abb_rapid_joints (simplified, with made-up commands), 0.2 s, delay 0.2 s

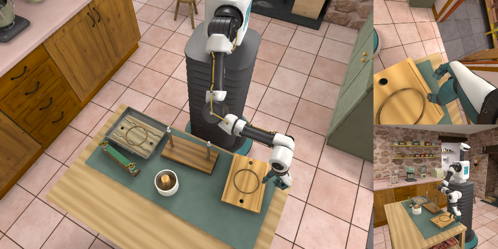R joints 10 49 82 48 -81 -34, 386 -564 66, -33 -31 -89, 83 35 -43, 46, tips 15 16 124, 24 77 125, 7 77 125, -10 40 66, -22 39 60. Torso joints 448. Base. Camera 236 -1026 1167, -24 47 -85, 92 38 -5
MoveAbsJ [10.3,49.4,81.6,48.1,-81.0,-33.9], v10, fine, tool0;
g_MoveTo 46.1;
Set_thumb [15.1,16.1,124.5];
Set_index [23.8,77.0,125.4];
Set_middle [6.5,77.4,125.1];
Set_ring [-9.6,40.0,66.5];
Set_little [-21.5,39.0,59.9];
Set_torso [447.5];
Set_base [0.0,0.0,0.0];

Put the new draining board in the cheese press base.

MoveAbsJ [3.4,59.2,81.1,61.2,-75.0,-11.2], v300, fine, tool0;
g_MoveTo 45.7;
Set_thumb [15.2,16.0,124.5];
Set_index [23.4,76.6,125.5];
Set_middle [6.6,77.3,125.4];
Set_ring [-9.6,40.0,66.6];
Set_little [-21.3,38.9,59.5];
Set_base [-0.1,0.1,0.0];
